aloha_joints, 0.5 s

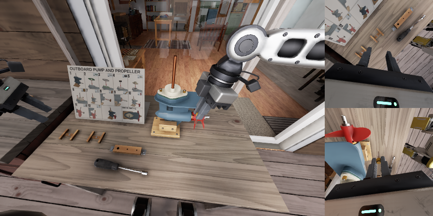R joints 106 41 -97 115 110 -78 -29, 372 -92 244, -6 21 -98, -98 -19 2, 13. L joints 115 101 -103 109 -75 90 -50, 334 435 233, 17 -30 -94, -87 -50 0, 42. Torso joints 374. Base. Head 5 45. Camera 121 7 510, 71 6 -71, 9 -100 0
[2.003, 1.765, -1.796, 1.901, -1.308, 1.563, -0.879, 0.38, 1.855, 0.718, -1.695, 1.999, 1.912, -1.363, -0.511, 0.11, 0.374, 0.000, 0.000, 0.000, 0.089, 0.783]

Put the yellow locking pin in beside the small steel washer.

[2.004, 1.764, -1.793, 1.901, -1.308, 1.567, -0.877, 0.38, 1.844, 0.783, -1.729, 1.712, 1.880, -1.436, -0.679, 0.00, 0.373, 0.000, 0.000, 0.000, 0.089, 0.783]
